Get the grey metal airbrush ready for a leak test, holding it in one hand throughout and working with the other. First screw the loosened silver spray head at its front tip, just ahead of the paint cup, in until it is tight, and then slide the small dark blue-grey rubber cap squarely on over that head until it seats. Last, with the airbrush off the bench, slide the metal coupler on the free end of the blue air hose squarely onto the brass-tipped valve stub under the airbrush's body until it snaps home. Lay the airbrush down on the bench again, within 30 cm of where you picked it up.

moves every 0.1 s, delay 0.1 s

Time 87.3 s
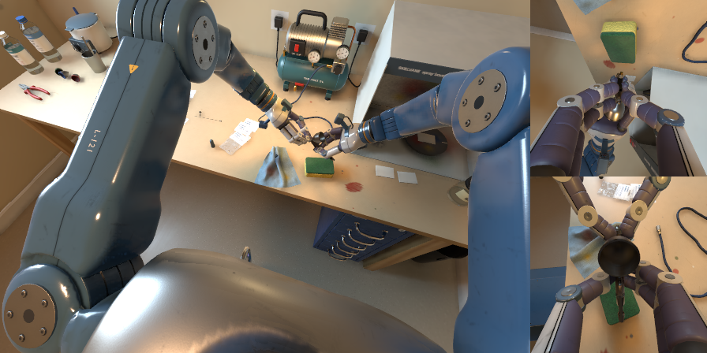C561 R539639354438574526536497593001t500492645i512510646m488510646e559535281 L528632358574562472526512596004t500513645i512493646m488490647e465537315

Lt500490496i500504497m500509497
Lt500486494i500506496m500512496
Lt500488495
Lt500490496m500512495
hold
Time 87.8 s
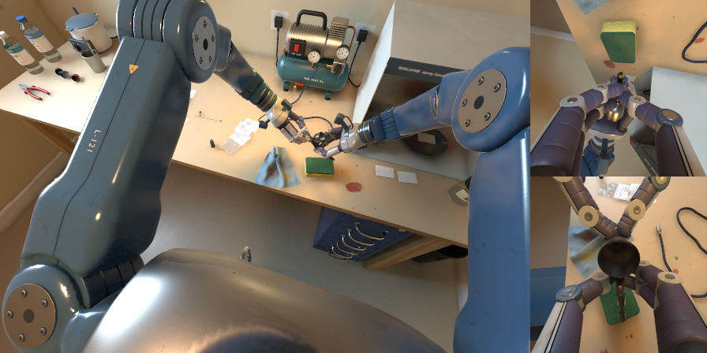C561 R539639354438574526536497593001t500492645i512510646m488510646e559535281 L528632358574562472526512596000t500508644i512498643m488491647e465537315

Lm500513494
hold
Lt500488494i500505498m500515493
L500499498503502499500t500478488i500512494m500523489
L500498498505504497500t500473483i500516491m500527485
L500498497506505497500
L500499498506505498500t500473482i500514492
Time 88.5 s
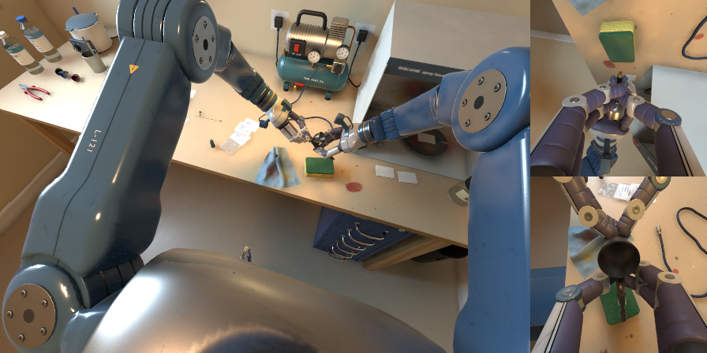C561 R539639354438574526536497593001t500492644i512510646m488511646e559535281 L528631358574561472530507595000t500506644i512502642m488491647e465537315

L500499498506504498500m500527485
L499499498505504498500
L499499498504503498500t500476484i500512493m500526486
L499499498504503498500t500482489i500508496m500521489
L500499497504503499500t500487493i500503498m500517492
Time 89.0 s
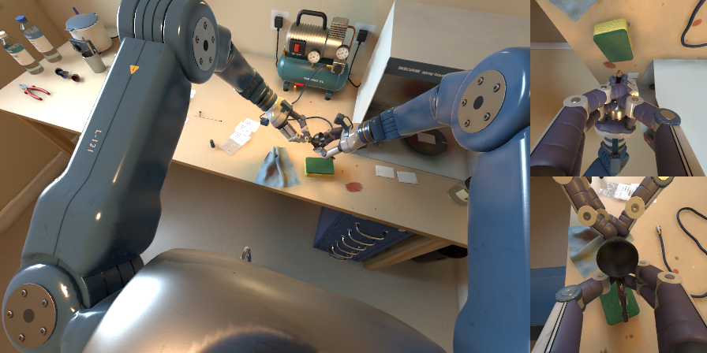C561 R539639354438574526536497593001t500492644i512510646m488511646e559535281 L528631358574561472537497593000t500505643i512502642m488492647e465538315

L500499497503502499500t500490496i500501500m500514494
L500499498503501499500t500488494i500503498m500515493
L499500498502501499500t500484491i500506497m500517492
L499499497502501500500t500481489i500509496m500519491
Lt500478486i500511494m500522489
